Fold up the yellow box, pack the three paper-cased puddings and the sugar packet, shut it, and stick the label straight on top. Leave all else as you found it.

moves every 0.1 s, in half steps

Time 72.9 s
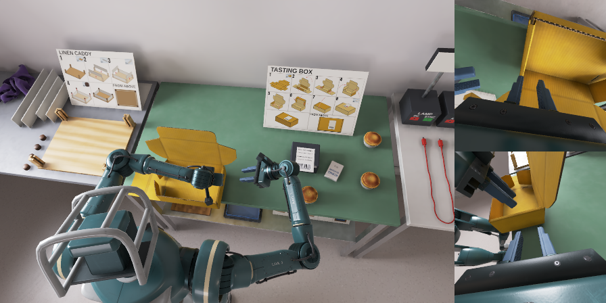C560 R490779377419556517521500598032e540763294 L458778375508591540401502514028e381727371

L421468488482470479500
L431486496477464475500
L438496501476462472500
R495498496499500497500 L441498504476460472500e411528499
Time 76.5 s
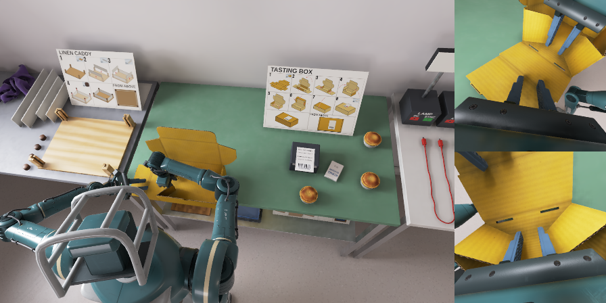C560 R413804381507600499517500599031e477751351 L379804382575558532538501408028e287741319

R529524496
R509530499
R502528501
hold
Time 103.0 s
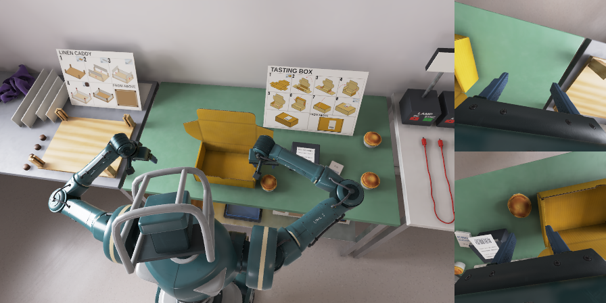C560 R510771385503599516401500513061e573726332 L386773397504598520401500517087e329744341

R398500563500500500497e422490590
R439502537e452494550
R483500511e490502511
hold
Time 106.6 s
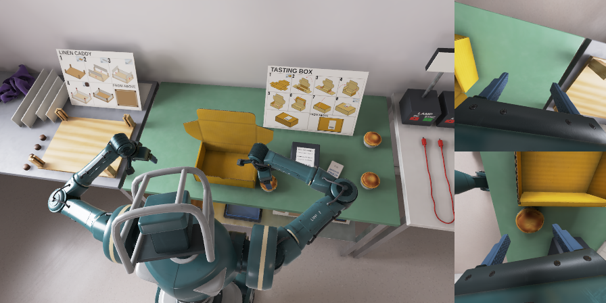C560 R516785376517598502491499600087e570731335 L386773397504598520401500517087e328743341

R520572497
R516578497
R504562500
R500536500
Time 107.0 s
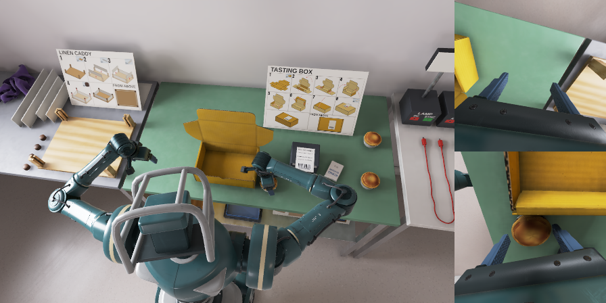C560 R519801375517598502491500600087e572738333 L386773397504598520401500517087e328743341

hold
hold
hold
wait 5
R497500503500500500497
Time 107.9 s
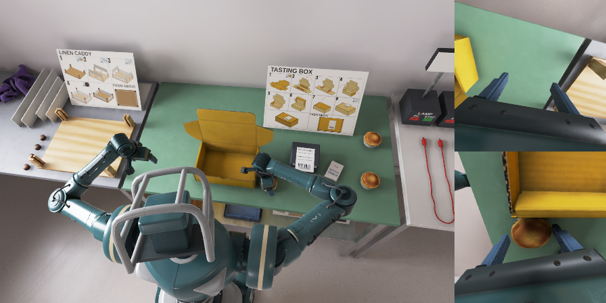C560 R519801376517598502491500600087e571738333 L386773397504598520401500517087e328743341

R492500505
hold
R497500501500500500497
hold
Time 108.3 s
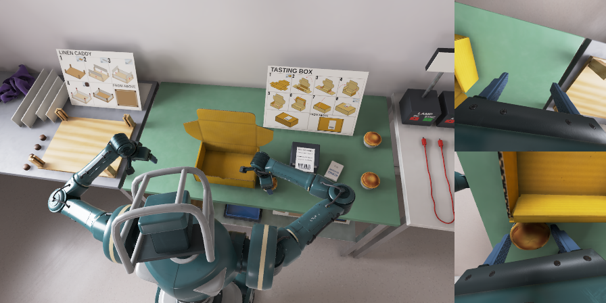C560 R518801376517598502491500600081e571738334 L386773397504598520401500517087e328743341

R500500500500500500497
R500496500
R501486498500500500497
R501454498
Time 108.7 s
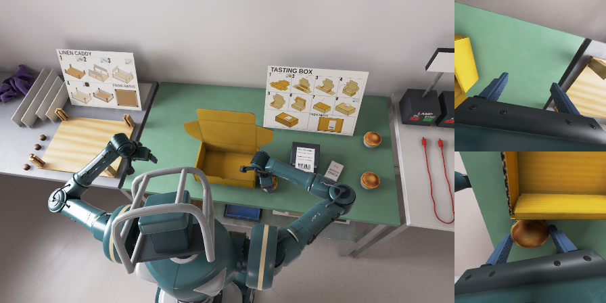C560 R518799376517598502491500600075e571738334 L386773397504598520401500517087e328743341

R498422499500500500497
R489404500500498500500
R481398499498496499497
R475396504498482499500e484438520 Le498500499
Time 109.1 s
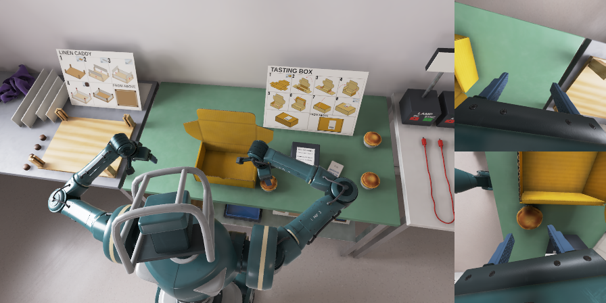C560 R515777376517598502488500599069e570730335 L386773397504598520401500517087e328743341

R469400508500466500497e481416516
R463412503500456500500e478420513
R455428496500452500497e475440514
R445442488500452500500e471444515
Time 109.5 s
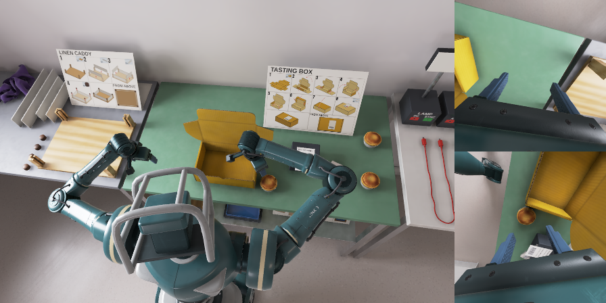C560 R506759376515598508456500590063e566714339 L386773397504598520401500517087e328743341

R438454483498452499497e468452518
R442472496498450499500e468474522
R451494516500450500497
R466526545500452500500
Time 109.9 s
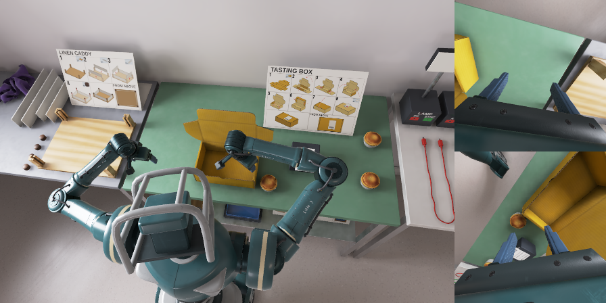C560 R494755378512598513425500567057e559707344 L386773397504598520401500517087e328743341

R478554571500452500500
R484566584500452500500
R487568587500452500500
R486568584500450500500
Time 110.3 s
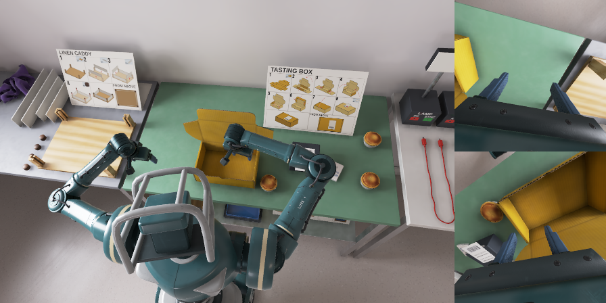C560 R491769396507599516406501535057e554716350 L386773397504598520401500517087e328743341

R486564578502454501500
R493540548502472501500
R500514517
hold
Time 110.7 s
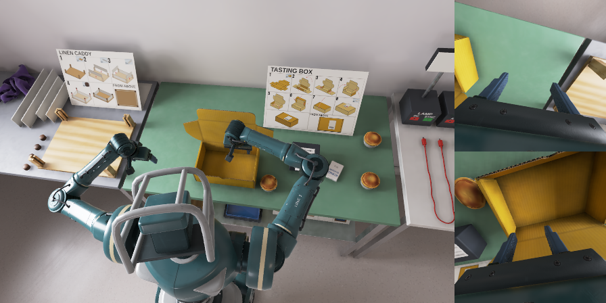C560 R489776404503599517402500518057e550721353 L386773397504598520401500517087e328743341

hold
hold
R529500462500520500530
R561498422500540500500
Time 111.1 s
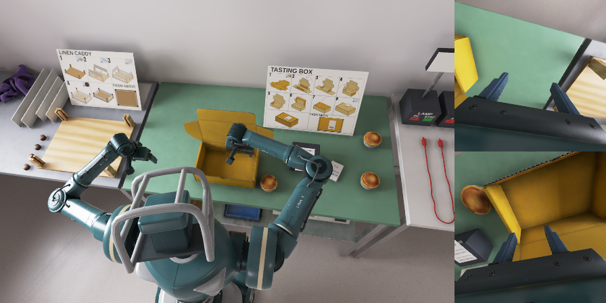C560 R493776398505598517404500528061e553721351 L386773397504598520401500517087e328743341

R573496407502548501500e576490439
R571498407500550500500e571490435
R570498409497550501500
R570498409497550501500
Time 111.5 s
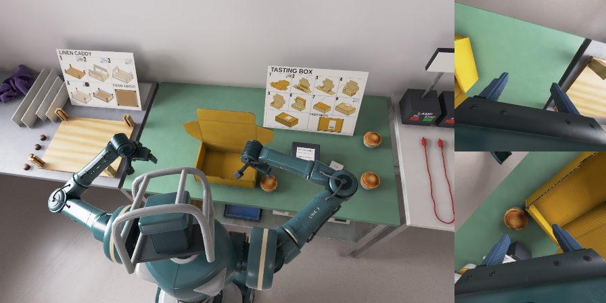C560 R509775378510598514421499561087e568720337 L386773397504598520401500517087e328743341

R571496407500550500500
R569498410498550499500
R555502431498550499500
R537510458498550499500
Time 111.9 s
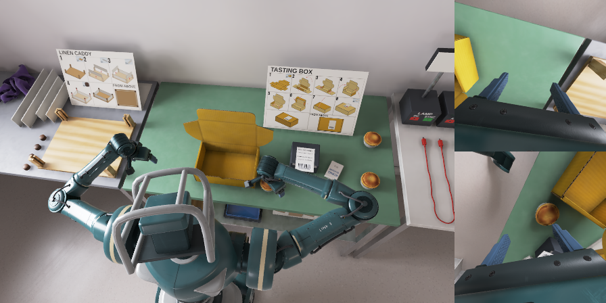C560 R522775361515598510449499586087e579721320 L386773397504598520401500517087e328743341

R508522503498550499500
R482532542500548500500e471504555
R465538572500548500500e456504578
R458538578500544500500
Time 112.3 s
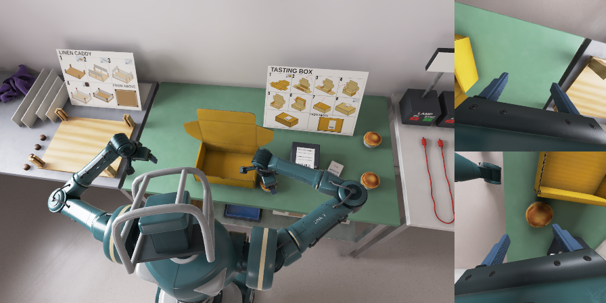C560 R518783372517598503483500599087e574723329 L386773397504598520401500517087e328743341

R471524551500528500500
R489508517
hold
hold
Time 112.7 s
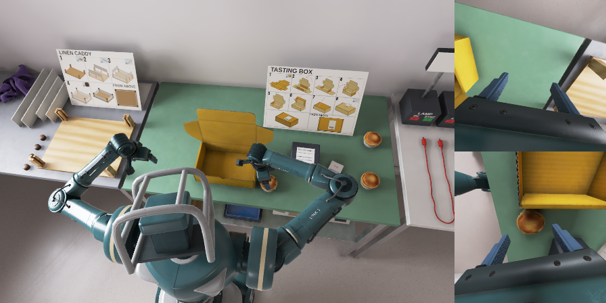C560 R515785376517598501492500600087e570724336 L386773397504598520401500517087e328743341

hold
R512536502
R522572504
R516578502
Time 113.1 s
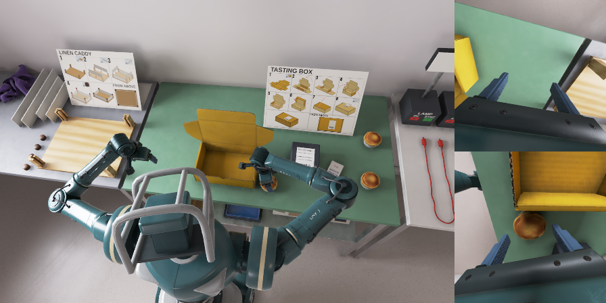C560 R518795376517598501491500600087e571728335 L386773397504598520401500517087e328743341

R506562500
R501536498
hold
hold
hold
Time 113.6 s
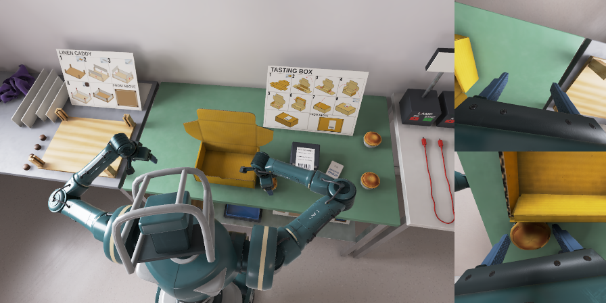C560 R518801376517598502491500600087e570732335 L386773397504598520401500517087e328743341

R500500500500500500497
R500500500500500500496
hold
R500500500500500500497
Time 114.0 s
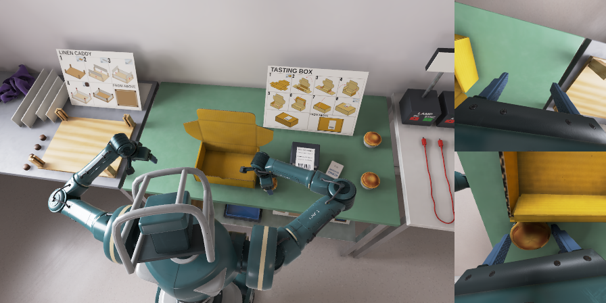C560 R518801376517598502491500600083e570732335 L386773397504598520401500517087e328743341

hold
R500500500500500500497
hold
R500500500500500500497
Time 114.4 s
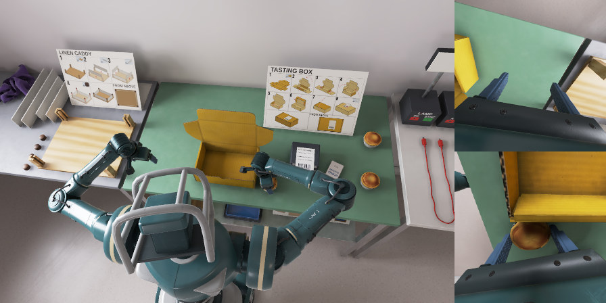C560 R518801376517598502491500600077e570732335 L386773397504598520401500517087e328743341

hold
R500500500500500500497
hold
R500500500500500500497
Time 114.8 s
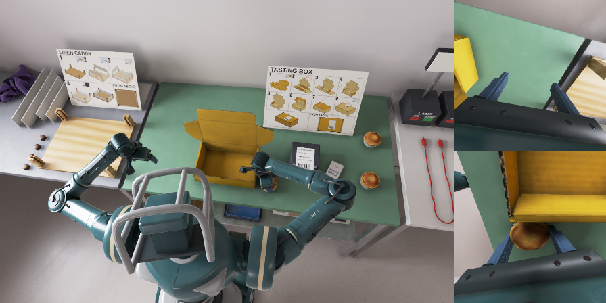C560 R518801376517598502491500600071e570732335 L386773397504598520401500517087e328743341

hold
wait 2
R500500500500500500497
R500500500500500500496
R500500500500500500509
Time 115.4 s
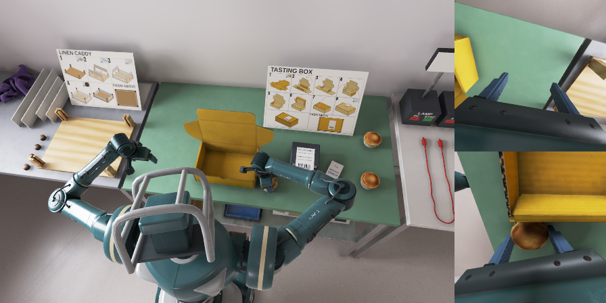C560 R518801376517598502491500600067e570732335 L386773397504598520401500517087e328743341

R500498500500500500497
R500494500
R500470500
R498436499
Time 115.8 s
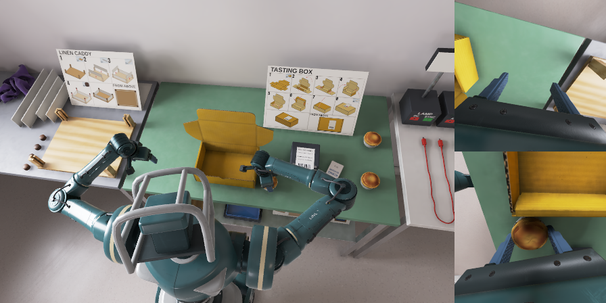C560 R518796376517598502491500600065e571731335 L386773397504598520401500517087e328743341

R492410499
R487400495500498500500e497452501
R489402477500488500500e503452491
R504414448500474500497e522458463
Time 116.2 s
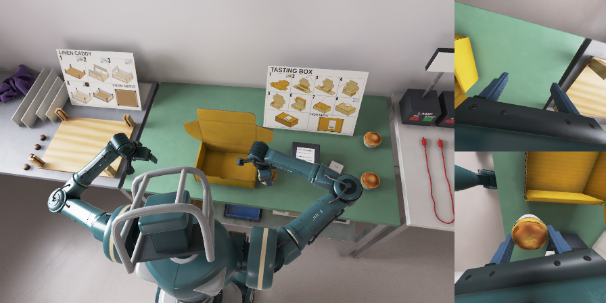C560 R516775373517599503485499599065e571721334 L386773397504598520401500517087e328743341

R497426444498462499496
R469436467498454499509
R439442499498452499497
R416444520498450499500
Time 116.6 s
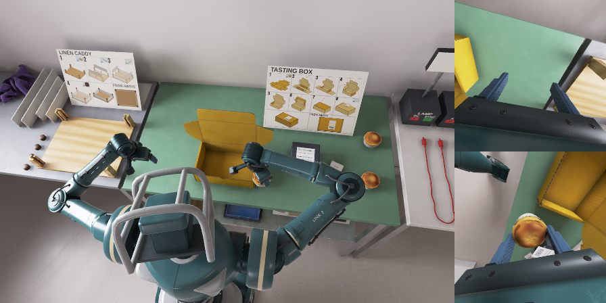C560 R508761368515599508452500588064e570714333 L386773397504598520401500517087e328743341

R409446532500450500509
R411456538500450500509
R433484550500450500509
R464526570502452501500
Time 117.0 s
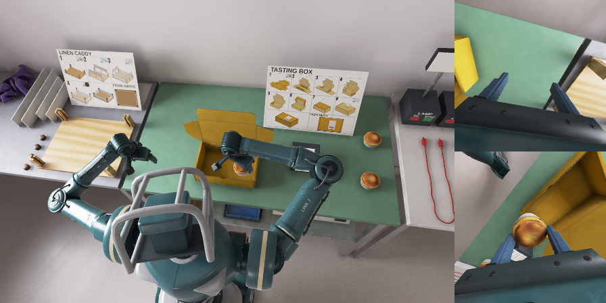C560 R491755378511598513422501563064e556709346 L386773397504598520401500517087e328743341

R484558584501452503500e486534520
R495572588500450500500
R497574588502450501500
R497576588502450501500
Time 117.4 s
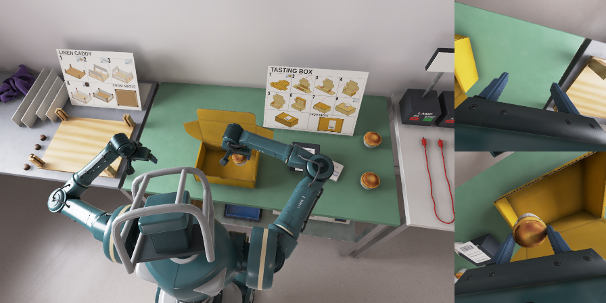C560 R489770397505599516404500530063e553718351 L386773397504598520401500517087e328743341

R502560569502462501500
R503530533
R504508508503496499500
hold
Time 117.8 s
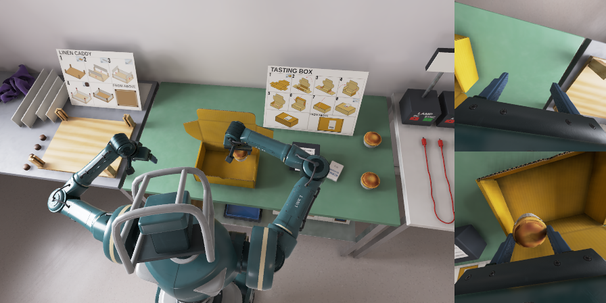C560 R489776403503598517401500517063e551722353 L386773397504598520401500517087e328743341

hold
R500500500
hold
R500520504
R504556512
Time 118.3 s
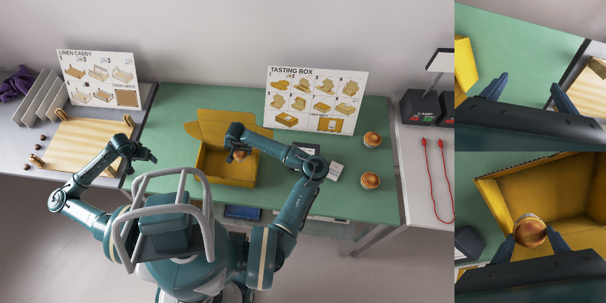C560 R489779404503598518401500517063e550723353 L386773397504598520401500517087e328743341

R504582512
R502588507
R499574502
R500550500
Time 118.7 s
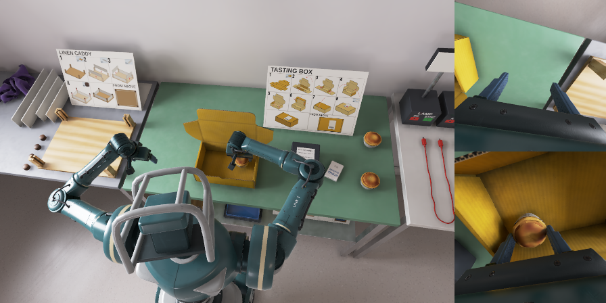C560 R490797405503598517401500517063e550732354 L386773397504598520401500517087e328743341

R500526500
R500510500
hold
hold
R501502498498500499518
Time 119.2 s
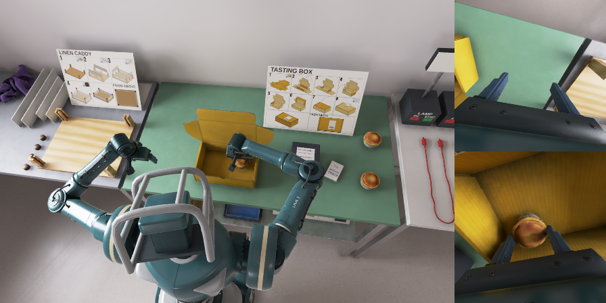C560 R490799405503598518401500517063e549734354 L386773397504598520401500517087e328743341

hold
hold
hold
hold
hold
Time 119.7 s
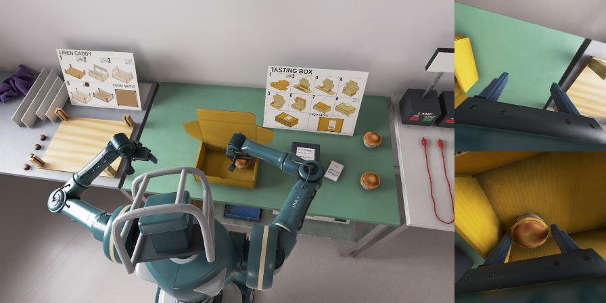C560 R490799405503599517401500517081e549734354 L386773397504598520401500517087e328743341

R499480502
R500442500
R500410494
R499392485
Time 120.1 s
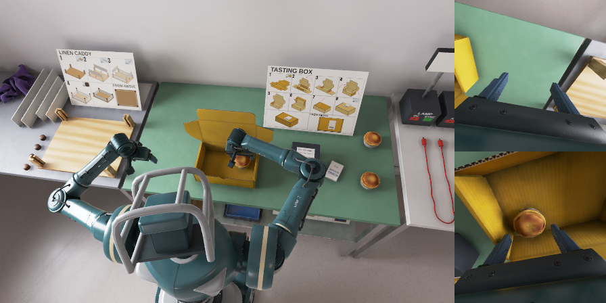C560 R490788405503598517401500517081e550728353 L386773397504598520401500517087e328743341

R518406468
R554438445502500501500
R586470429
R599490423
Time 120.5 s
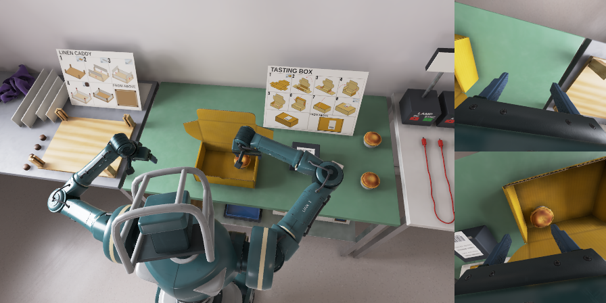C560 R500773394503598519401500517081e562722344 L386773397504598520401500517087e328743341

R602500425501502498500e585500402
R604504426e579504391
R608506427503500499500e571512377
R612508433e559512368
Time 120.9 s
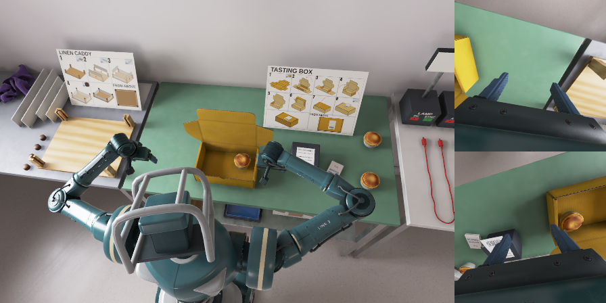C560 R523772378503598520402500518081e580723320 L386773397504598520401500517087e328743341

R586508451
R541504477
hold
hold
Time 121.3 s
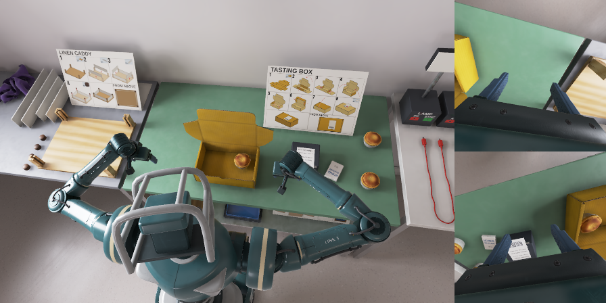C560 R534773371503598521402500517081e585724306 L386773397504598520401500517087e328743341

hold
hold
hold
B500497500
B500494500
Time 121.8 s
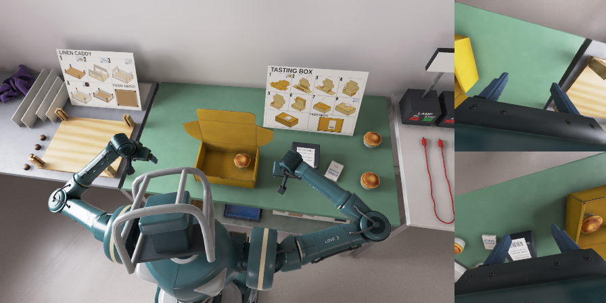C560 R535773371504598520402500518081e585724306 L387773397504598520401500517087e329743341

B500491500
B500489500
B500486500
B500484500
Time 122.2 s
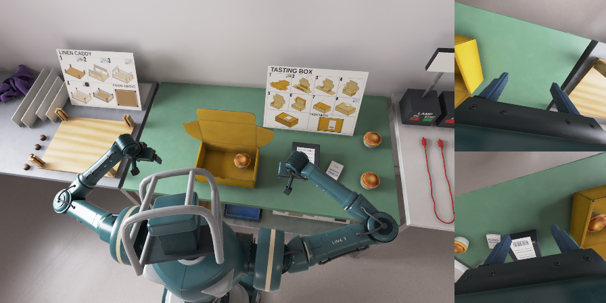C560 R540773370504598520402500518081e590724305 L392773396504598520401500517087e334743340

B500481500
B500478500
B500476500
B500474500
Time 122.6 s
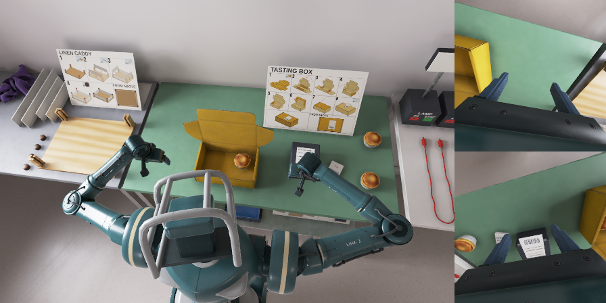C560 R550773368504598520402500518081e599724303 L402773394504598520401500517087e343743339

B500472500
B500470500
B501468500
B501466500
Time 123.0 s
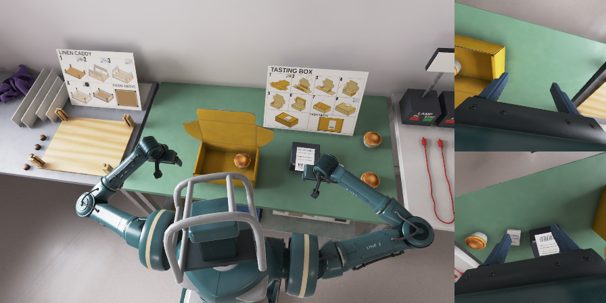C560 R564773366504598520402500518081e612724301 L415773392504598520401500517087e356743337

B500465500
B500464500
B500463500
B500462500
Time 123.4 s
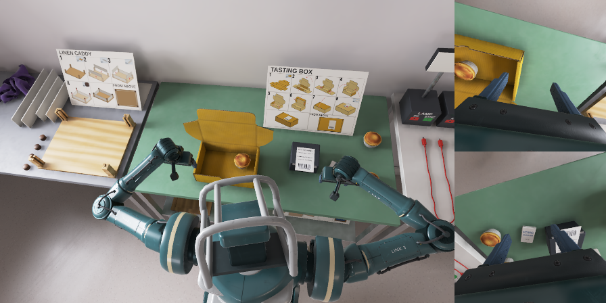C560 R580773363504598520402500518081e628724299 L431773389504598520401500517087e372743334

B500462500
B500462500
B500461500
B500461500
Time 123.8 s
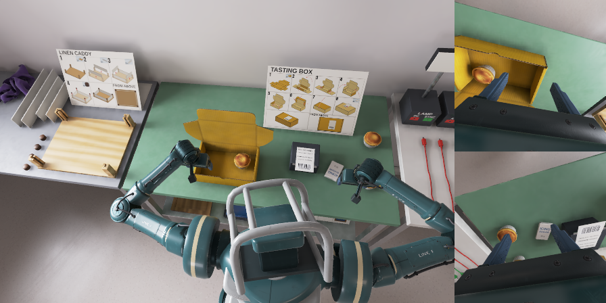C560 R597773360504598520402500518081e645724296 L448773386504598520401500517087e388743331

B500461500
B501462500
B501462500
B500463500
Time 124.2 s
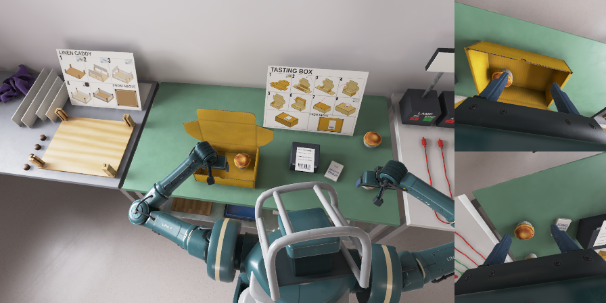C560 R613773358504598520402500518081e662724293 L465773383504598520401500517087e405743328

B500465500
B500466500
B500467500
B500469500
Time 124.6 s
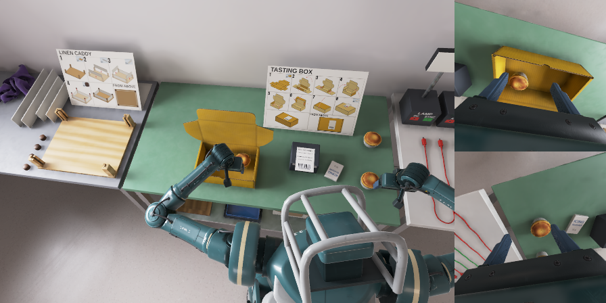C560 R628773355504598520402500518081e677724290 L480773381504598520401500517087e420743325

B500471500
B500472500
B500474500
B500477500
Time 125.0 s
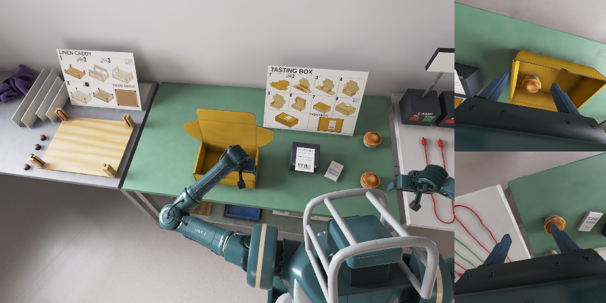C560 R640773353504598520402500518081e689724288 L492773379504598520401500517087e433743323

B500480500
B500482500
B500484500
B500487500
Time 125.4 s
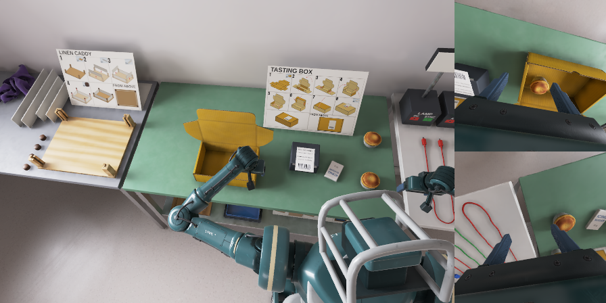C560 R648773351504598520402500518081e697724286 L499773377504598520401500517087e441743322

B500490500
B500492500
B500495500
hold
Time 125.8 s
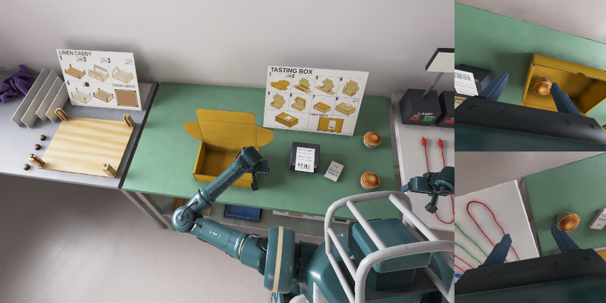C560 R651773351504598520402500518081e701724286 L502773377504598520401500517087e444743321

hold
hold
hold
hold
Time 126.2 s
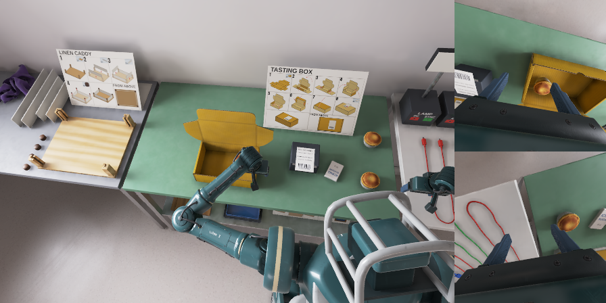C560 R650773351504598520402500518081e700724286 L502773377504598520401500517087e444743321

L550500504500482500513e538528552
L602500508500462500500e570532598
L624500512500456500500e585506610
L622498509500458500500e588480603
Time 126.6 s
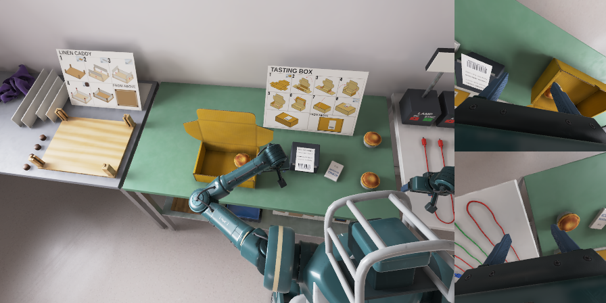C560 R650773351504598520402500518081e700724286 L523773378498598520400500491092e457747338

L619498508499458497500e592466592
L619500508499456497500e598452581
L621502508498456499500e603440572
L621506508501456498500e610434560
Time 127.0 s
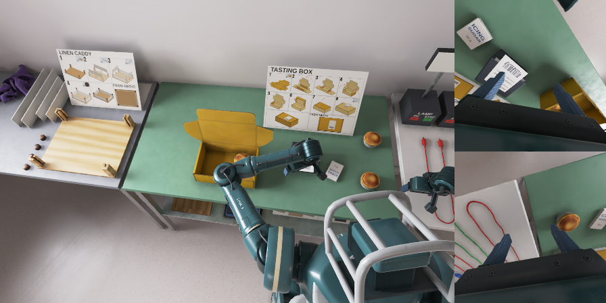C560 R650774351504598520402500518081e700724286 L549774380491598518409499459100e479737357

L617514513501456498500e613446546
L615524517499456497500e620476534
L615532519499458497500e624500522
L614536521499458497500
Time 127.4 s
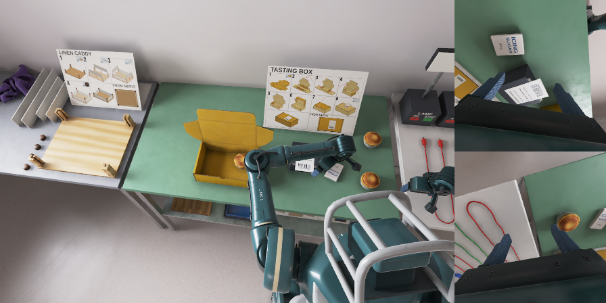C560 R650774351504598520402500518081e700724286 L574779384485598515427499431100e505730365

L613538523499456497500
L606536520501460498500
L566524512501476498500
hold
